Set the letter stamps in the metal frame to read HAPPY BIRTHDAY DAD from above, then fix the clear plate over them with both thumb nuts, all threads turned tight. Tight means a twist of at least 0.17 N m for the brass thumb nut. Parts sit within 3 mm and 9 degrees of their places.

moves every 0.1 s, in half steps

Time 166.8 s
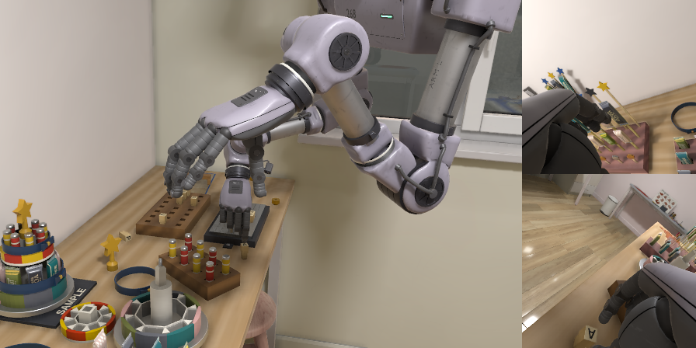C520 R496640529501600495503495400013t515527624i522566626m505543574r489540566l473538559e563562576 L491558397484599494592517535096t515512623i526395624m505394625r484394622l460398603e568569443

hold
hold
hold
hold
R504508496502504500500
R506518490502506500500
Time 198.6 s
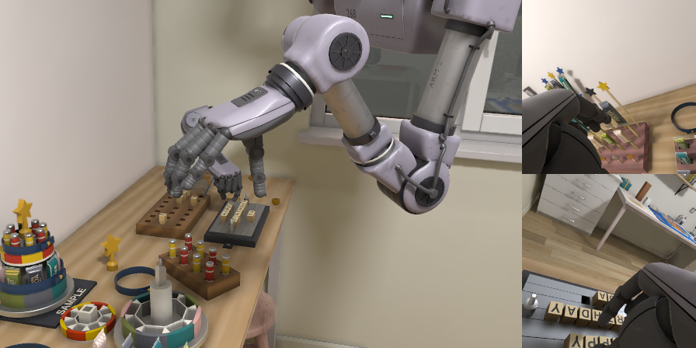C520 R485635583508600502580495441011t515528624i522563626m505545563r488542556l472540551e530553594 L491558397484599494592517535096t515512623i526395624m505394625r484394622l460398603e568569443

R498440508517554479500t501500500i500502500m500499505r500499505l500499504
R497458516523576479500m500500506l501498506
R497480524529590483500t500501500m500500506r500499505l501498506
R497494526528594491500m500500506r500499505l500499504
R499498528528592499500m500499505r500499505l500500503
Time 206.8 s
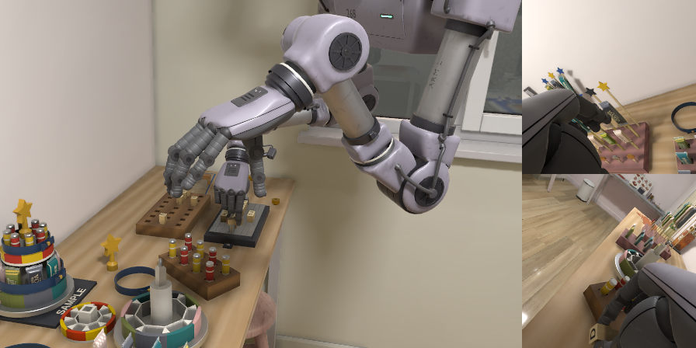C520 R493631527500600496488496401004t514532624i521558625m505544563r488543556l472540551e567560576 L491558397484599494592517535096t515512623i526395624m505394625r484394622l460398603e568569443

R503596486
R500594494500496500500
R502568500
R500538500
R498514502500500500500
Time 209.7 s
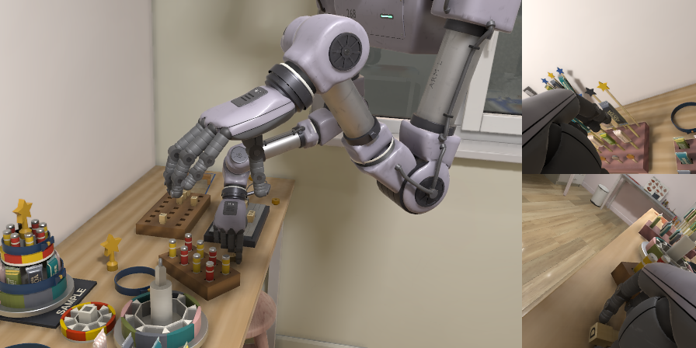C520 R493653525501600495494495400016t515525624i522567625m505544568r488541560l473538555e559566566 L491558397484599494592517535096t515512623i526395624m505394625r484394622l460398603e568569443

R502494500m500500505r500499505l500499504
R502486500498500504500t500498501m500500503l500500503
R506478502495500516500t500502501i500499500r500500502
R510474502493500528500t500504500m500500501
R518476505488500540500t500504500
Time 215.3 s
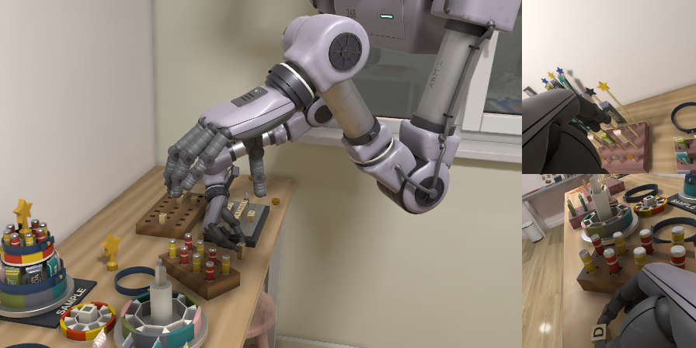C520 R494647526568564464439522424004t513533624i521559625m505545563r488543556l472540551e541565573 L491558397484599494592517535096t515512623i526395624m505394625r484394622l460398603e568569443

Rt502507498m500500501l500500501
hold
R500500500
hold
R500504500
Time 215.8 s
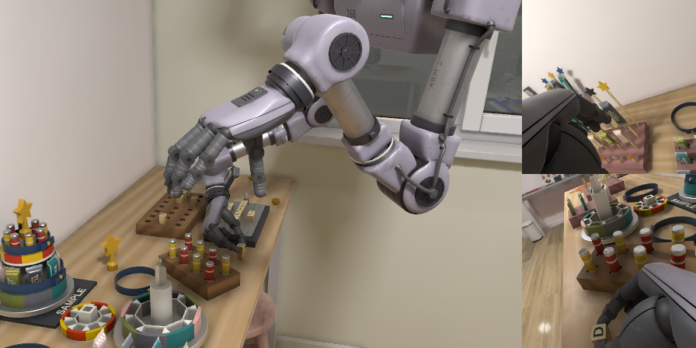C520 R494647526568564464439522424004t514533624i522559626m505545564r488543556l472540552e541565573 L491558397484599494592517535096t515512623i526395624m505394625r484394622l460398603e568569443

R500508500
R500508500
R500506500
R500500500
Rt501509498i499492497
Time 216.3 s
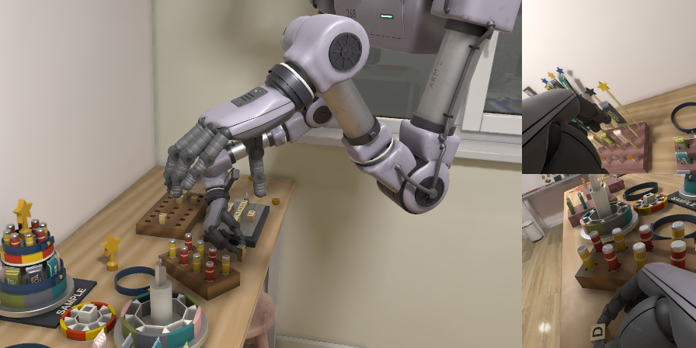C520 R494648526568564464439522424005t514532624i521559626m505545564r488543556l472540552e540566572 L491558397484599494592517535096t515512623i526395624m505394625r484394622l460398603e568569443

Rm500500499l500500499
hold
hold
hold
Rt501508498i499493497
Rt501503499i500497499
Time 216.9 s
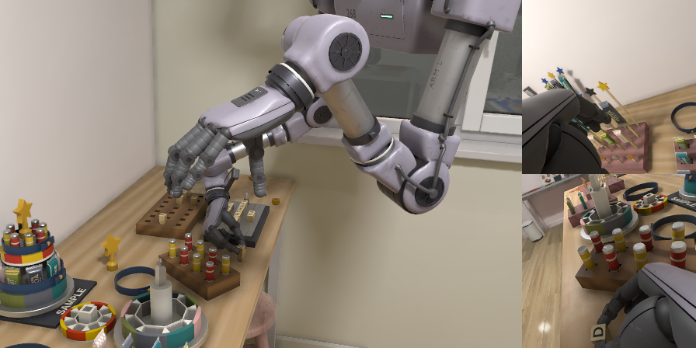C520 R494648526568564464439522424004t513533624i522559625m505545563r488543556l472540551e540566572 L491558397484599494592517535096t515512623i526395624m505394625r484394622l460398603e568569443

Rt500499500i500500501
Ri500501500
Rt500499500
Rt500499500i500501499
Rt500498500i500502500
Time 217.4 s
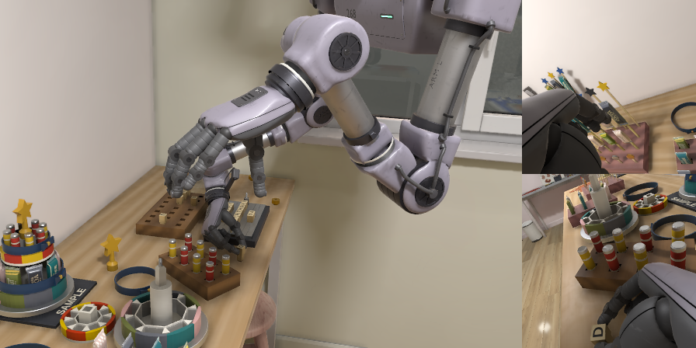C520 R494648526568564464439522424007t513531624i522561625m505545563r488543556l472540551e540566572 L491558397484599494592517535096t515512623i526395624m505394625r484394622l460398603e568569443

Rt500495500i500505500m500500502r500499501l500499501
Rt501496500m500499506r500499505l500499504
Rr500497507l501498506
Rm500500506r500498507l500498506
R500494500500500502500t501500500i500501500m500500506r500499505l500499504
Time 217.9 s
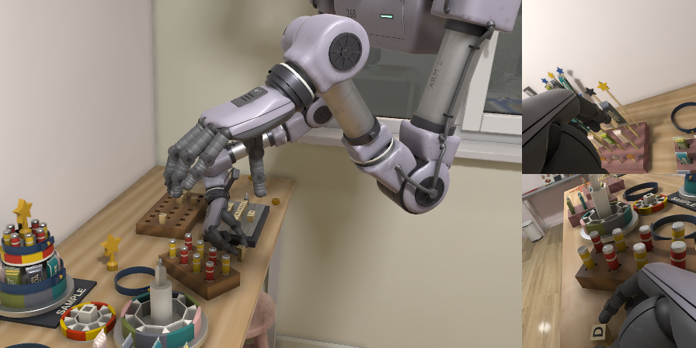C520 R494648526568564464439522424013t514527624i522566625m505544570r489540563l473538557e540566572 L491558397484599494592517535096t515512623i526395624m505394625r484394622l460398603e568569443

R500488500502500506500r500500503l500500503
R502480500507500516500m500500503l500500502
R504472498513500527500
R506468496517492539500m500500501
R504470494518482549500
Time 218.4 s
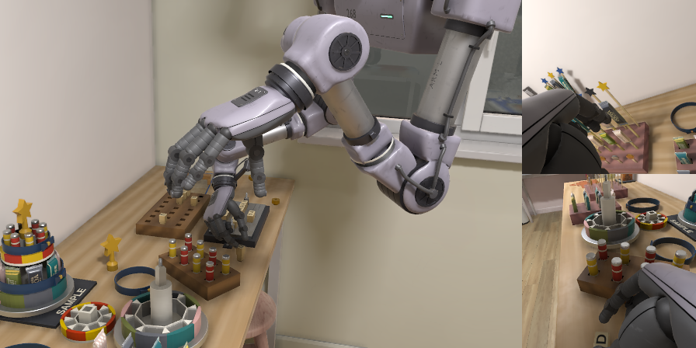C520 R494642526551582474438514423014t515527624i522566625m505544574r489540566l473538559e552564575 L492558397484599494592517535096t515512623i526395624m505394625r484394622l460398603e568569443

R502480494514464555500
R502490492512440557500
R502496492506424554500
R502498494500414550500
R502498498495410538500
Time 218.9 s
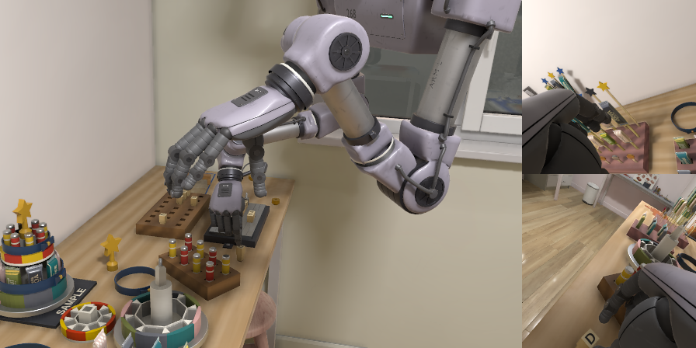C520 R494640525511599498493499400014t515527624i522566625m505544574r489540566l473538559e560564570 L492558397484599494592517535096t515512623i526395624m505394625r484394622l460398603e568569443

R500498498491410526500
R498500498491410516500
R500500498496414504500
R500500498498426498500
R500500498500442498500
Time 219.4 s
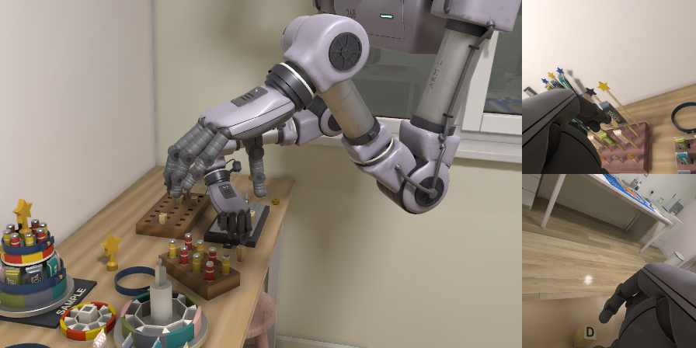C520 R493640525503600496564495424014t515527624i522566625m505544574r489540566l473538559e548568561 L491558397484599494592517535096t515512623i526395624m505394625r484394622l460398603e568569443

R500500500502462498500
R500500498502484498500
hold
hold
R508508500500506500500
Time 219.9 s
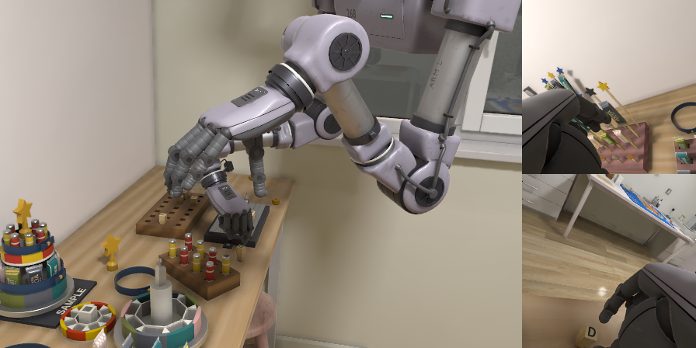C520 R493640525504600498573495431014t515527624i522566625m505544574r489540566l473538559e545569555 L491558397484599494592517535096t515512623i526395624m505394625r484394622l460398603e568569443

R514518501500508500500
R514522501500506500500
R506520498
R502516500
R500510500
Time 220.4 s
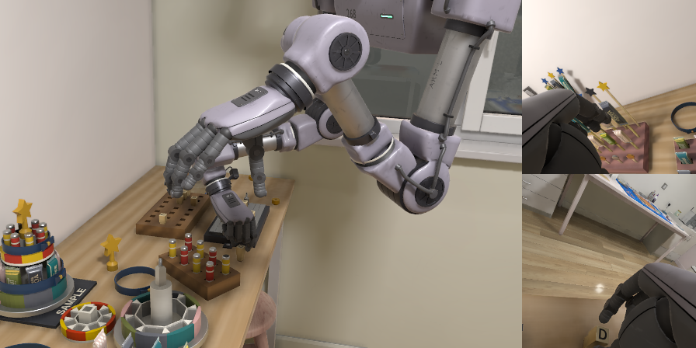C520 R496645525504600498570495429014t515527624i522566625m505544574r489540566l473538559e546569555 L491558397484599494592517535096t515512623i526395624m505394625r484394622l460398603e568569443

R500504500
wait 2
R500502500t500503500i500497500
R500504500t500505500i499496500
Ri499496500
R500502500t500504500i499495500
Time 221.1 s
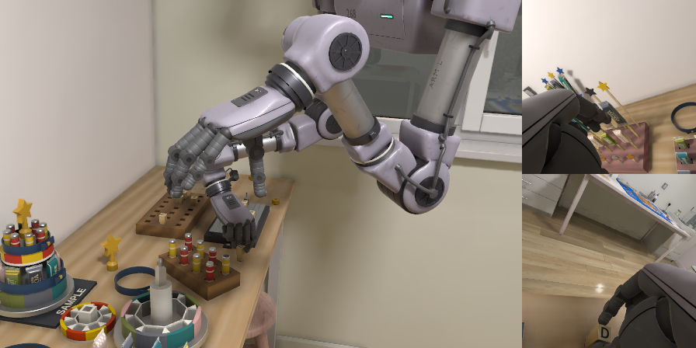C520 R496646525504600498570495429008t515531624i522563626m505544574r489540566l473538559e546569555 L491558397484599494592517535096t515512623i526395624m505394625r484394622l460398603e568569443

R500500500t500504500i499495500
R500498500i499495500
R500492500i500497499
R500484500t501508498i499492497m500500498r500500498l500500498
R500464500502502496500t502513495i499488494m500500497r500500497
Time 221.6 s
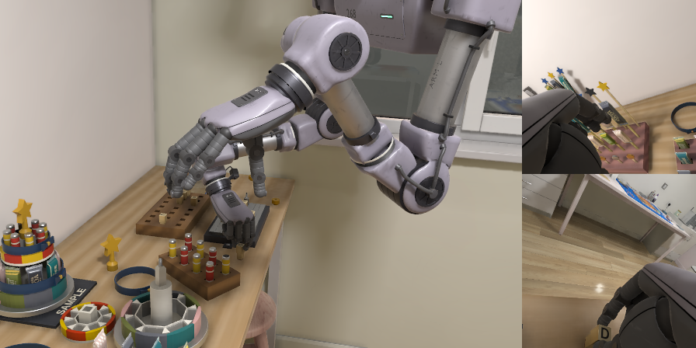C520 R496644525504600498570496429005t514532625i522560626m505544574r489540565l473538559e547569556 L491558397484599494592517535096t515512623i526395624m505394625r484394622l460398603e568569443

R500444500504504492500t502514495i499487495m500500497l500500497
R498432504506512488500t503515495i499486495m500500497r500500497
R500434512507524486500m500500497r500500497l500500498
R501450528508546490500m500500497l500500498
R504470544508566494500m500500497r500500497l500500498
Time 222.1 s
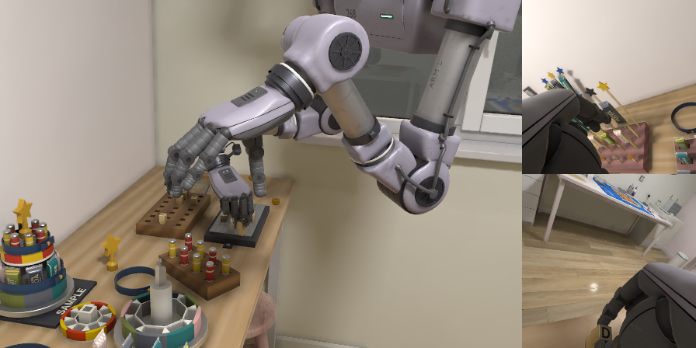C520 R496629527512599502554495416003t514533624i521559625m505544569r489540560l473538555e549567566 L491558397484599494592517535096t515512623i526395624m505394625r484394622l460398603e568569443

R510486556508576498500
R510496562508578502500m500500497r500501497l500501498
R509500564508582504500
R509500566508584506500m500500497r500501498l500501498
R509500566508582506500
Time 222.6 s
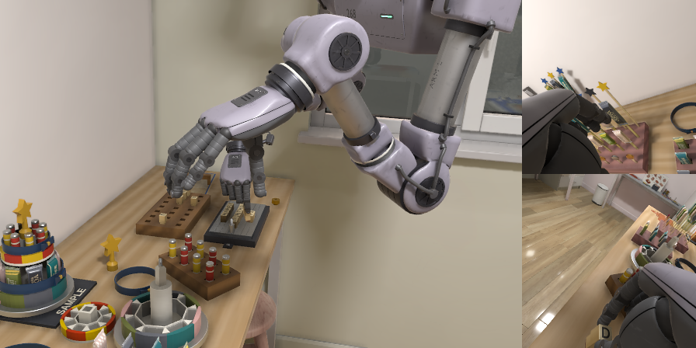C520 R498627544512599501482503402003t514533624i521559625m505544565r488541557l473539553e563549598 L491558397484599494592517535096t515512623i526395624m505394625r484394622l460398603e568569443

R507502564508580506500
R507502566510580506500m500501499r500501499l500501499
R509500566510582506500
R509500566510582506500
R509502566510580504500
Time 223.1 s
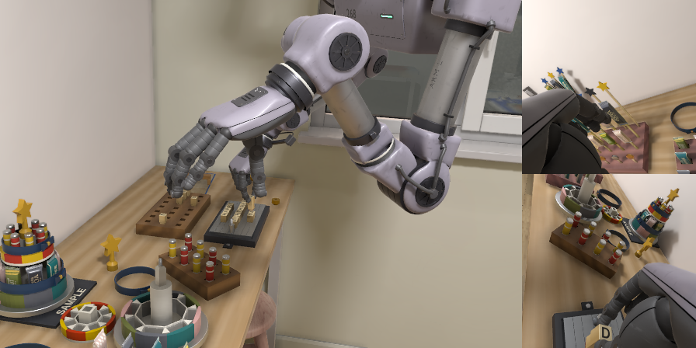C520 R500627562509600501420508441004t514533624i521559625m505545563r488543556l472540551e579536604 L492558397484599494592517535096t515512623i526395624m505394625r484394622l460398603e568569443

R509502566512582504500
R509502564512582506500
R510502558512582506500
R508504552510580506500
R505512536510578506500
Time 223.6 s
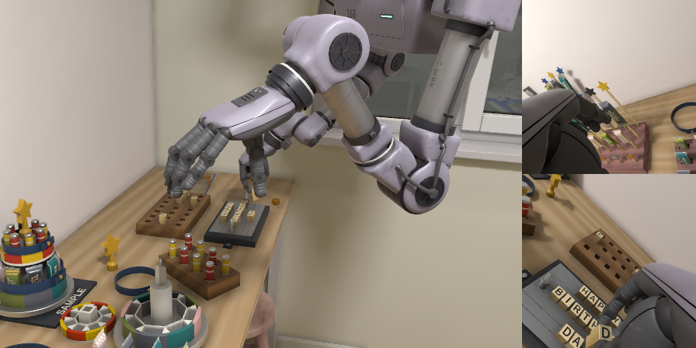C520 R502627578507600503401507513004t514534624i521559625m505545563r488543555l472540551e588535598 L491558397484599494592517535096t515512623i526395624m505394625r484394622l460398603e568569443

R503524522508570508500
R502542508502550512500
R504552504497528514500
R504540502496512512500
R502524500496502510500
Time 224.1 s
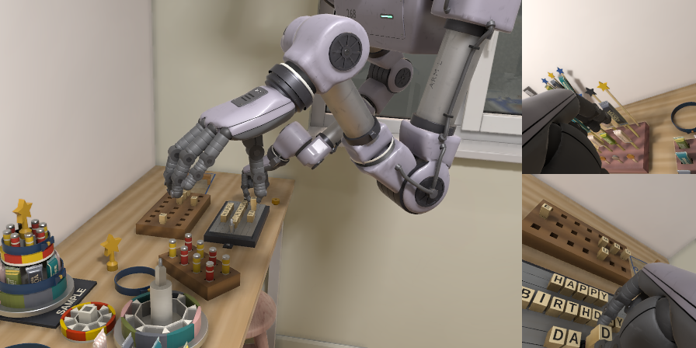C520 R503637581499600501414498551004t514534624i521559625m505545563r488543555l472540551e590543586 L492558397484599494592517535096t515512623i526395624m505394625r484394622l460398603e568569443

R500510500
R500504500
hold
Rt505514496
hold
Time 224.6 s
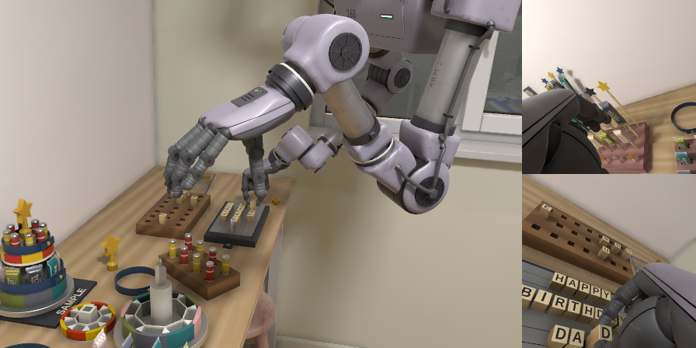C520 R503638581496600501414496550004t514533624i521559625m505545563r488543555l472540551e590544586 L491558397484599494592517535096t515512623i526395624m505394625r484394622l460398603e568569443

R500504500502500500500
R498508498
R498510498
R500510500
R500512500
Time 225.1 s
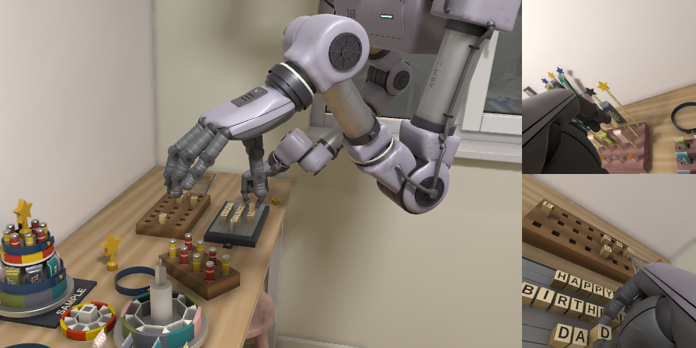C520 R503640581496600501414496550004t516533624i521559625m505545563r488543555l472540551e589545584 L491558397484599494592517535096t515512623i526395624m505394625r484394622l460398603e568569443

R500512500
R500512500
R500512500
R498510500
R500510500
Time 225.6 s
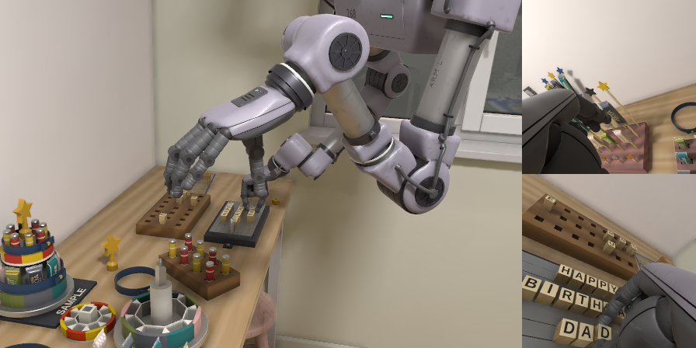C520 R502644580496600501414496550004t516533624i521559625m505545563r488543555l472540551e588547583 L491558397484599494592517535096t515512623i526395624m505394625r484394622l460398603e568569443

hold
R500502500t502514496
hold
hold
R500502500t502511497i499489496
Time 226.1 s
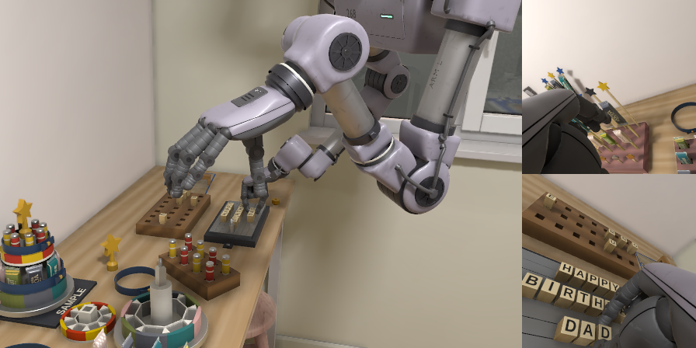C520 R503644581496600501414496550004t515533624i521559625m505545563r488543555l472540551e588547583 L491558397484599494592517535096t515512623i526395624m505394625r484394622l460398603e568569443

Rt501504499i500496499
Rt501500500i500501500
R500498500t500499500
R500490500i500501500
R500476500t500499500i500501500
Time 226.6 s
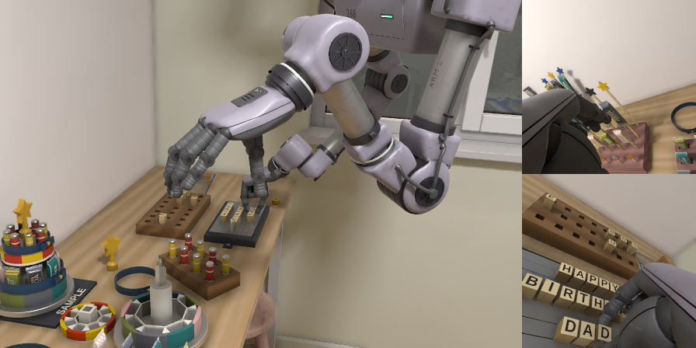C520 R503644580496600501414496550007t515532624i522561626m505545563r488543555l472540551e588547583 L491558397484599494592517535096t515512623i526395624m505394625r484394622l460398603e568569443

R500454500t500497500i500503500
R500440500
R500450500m500500502r500499502l500499501
R500468500m500499505r500499505l500499504
R498484500m500498507r500499505
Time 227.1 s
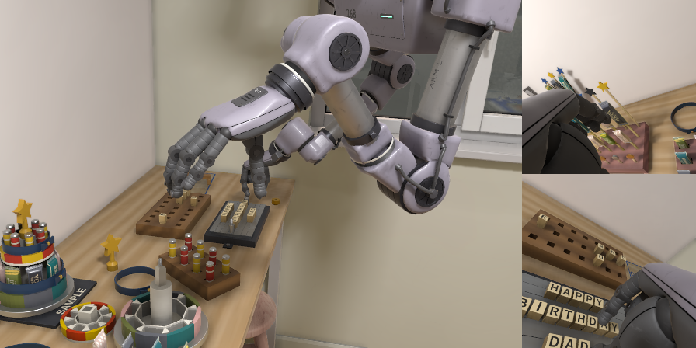C520 R503632580496600501414496550011t515529624i522564626m505544565r488542557l473539553e592541588 L491558397484599494592517535096t515512623i526395624m505394625r484394622l460398603e568569443

R500496500m500499507r500499505l500499505
Rm500500506r500499505l500499504
Rr500499505l500499504
B500499500
Rm500500501 B500490500
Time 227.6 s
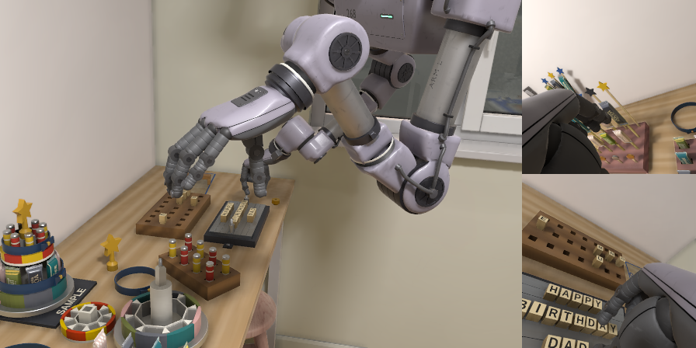C520 R503631581496600501414496550010t515529624i522564626m505543573r489540565l473538559e592540588 L491558397484599494592517535096t515512623i526395624m505394625r484394622l460398603e568569443

B501476500
B502465500
B502464499
B502472499
hold
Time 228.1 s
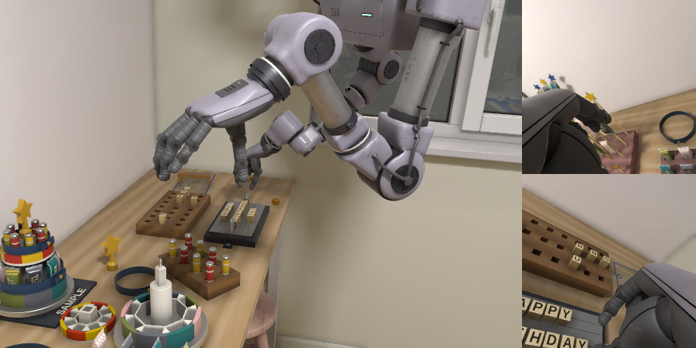C520 R496631596496600502414496550010t515529624i522564626m505543574r489540566l473538559e585540602 L485558412484599494592517535096t515512623i526395624m505394625r484394622l460398603e562569457

hold
hold
hold
hold
hold
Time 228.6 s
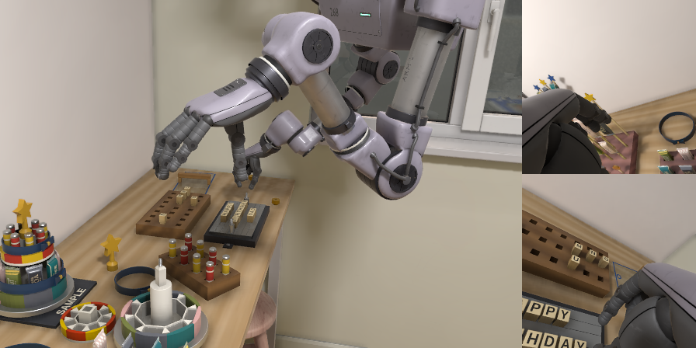C520 R496631595496600501414496550010t515529624i522564626m505543574r489540566l473538559e585540602 L485558412484599494592517535096t515512623i526395624m505394625r484394622l460398603e562569457

Ri500501500
Rt500495501i501508501m500500505
Rt500482502i502521502m500503523
Rt500468501i503530501m500525544
Rt501465497i503530498m500557544
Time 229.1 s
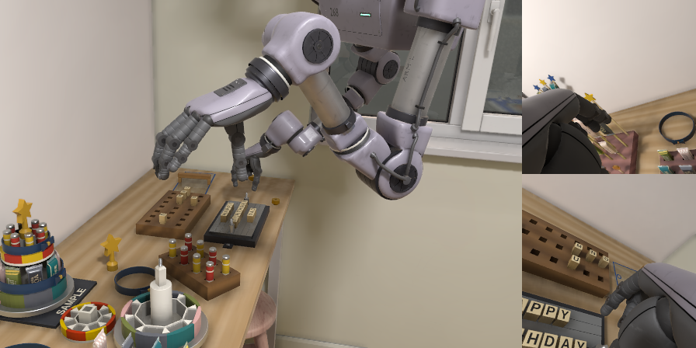C520 R496631595496600501414496550038t514513627i524583628m505546598r489540566l473538559e585540602 L485558412484599494592517535096t515512623i526395624m505394625r484394622l460398603e562569457

Rt501475496i502520497m500559527
Ri501512497m500540508
Rt500495499m500516500
hold
hold
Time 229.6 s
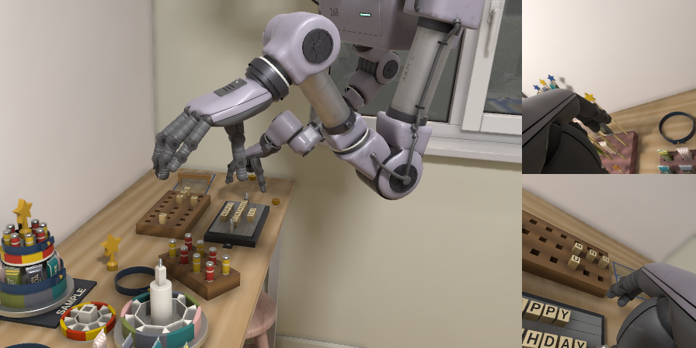C520 R496631595496600501414496550096t515487623i526605624m505606626r489540566l473538559e585540602 L485558412484599494592517535096t515512623i526395624m505394625r484394622l460398603e562569457

R496500506500502500500t500508502i499494501m500497500
R489500516500508500500t500512502i499491501m500493500
R473500535500518500500t500511501i499489501m500490500
R456500554500528498500t500510500i499489500m500489500
R441498572500536498500t500509500i499489500m500489500
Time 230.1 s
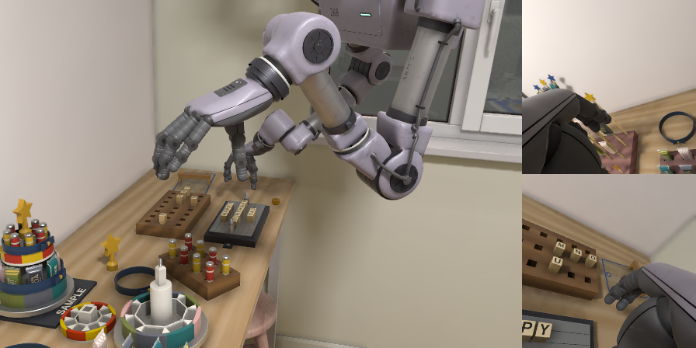C520 R491631602497600501421497561080t515500625i525593626m505596625r489540566l473538559e579542607 L485558412484599494592517535096t515512623i526395624m505394625r484394622l460398603e562569457

R435498584500542498500t500510500i499489500m500489500
R433500588500544498500t500511500i499490500m500489500
R433500586500544500500t500511500i499489500m500489500
R433500586500544500500t500510500i499489500m500489500
R433500588500544498500t500509500i499489500m500489500
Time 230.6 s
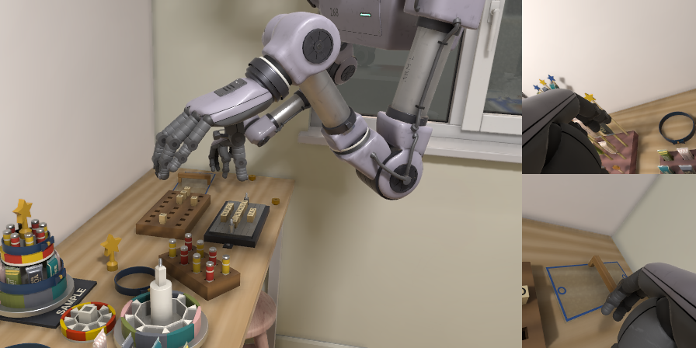C520 R473631626498600501452499588047t515516625i523576626m505579626r489540566l473538559e556544618 L485558412484599494592517535096t515512623i526395624m505394625r484394622l460398603e562569457

R433498586500544498500t500509500i499495500m500489500
R433500586500544498500t500509500i499494500m500495500
R435506586500544500500t500504500i500497500m500495500
R437512582500544500500t500500499i500498500m500499500
R447528566500538500500t500505499i500497499m500495499l500500499
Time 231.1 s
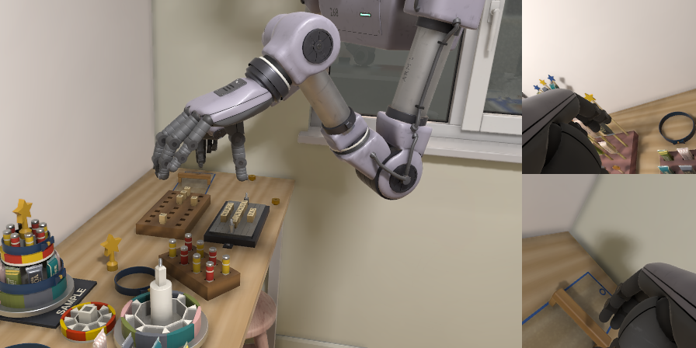C520 R455633649500600500491500600028t515525625i522567626m505568626r489540566l473538559e532548617 L485558412484599494592517535096t515512623i526395624m505394625r484394622l460398603e562569457

R460538549502530500500t500502500i500499500m500498500l500500501
R481536525502518498500m500499500l500500501
R494522508502508498500i500501500l500500501
R500512500
hold
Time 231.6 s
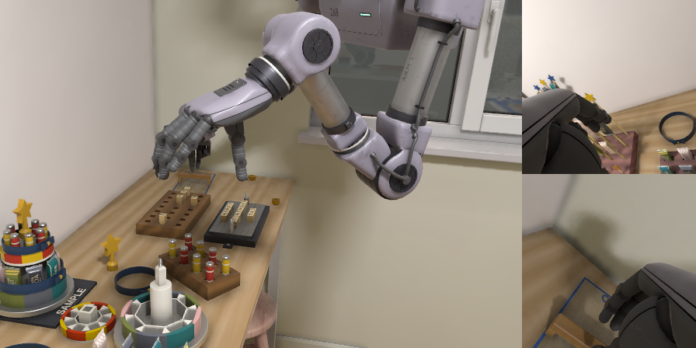C520 R449640656500600500507500600025t515527625i522567625m505567625r489540566l473538560e517553607 L485558412484599494592517535096t515512623i526395624m505394625r484394622l460398603e562569457

hold
hold
R502508498
R502518498
R502524498
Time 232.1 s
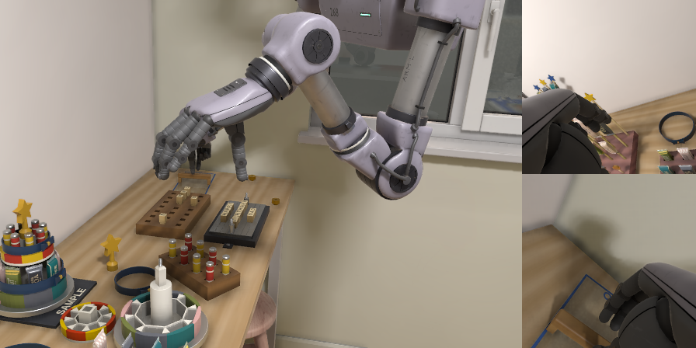C520 R450642656501600500506500600025t515527625i522567625m505567625r489540566l473538560e516554606 L485558412484599494592517535096t515512623i526395624m505394625r484394622l460398603e562569457

R500524498500500502500
R500518500
R500512500
R500508500
hold
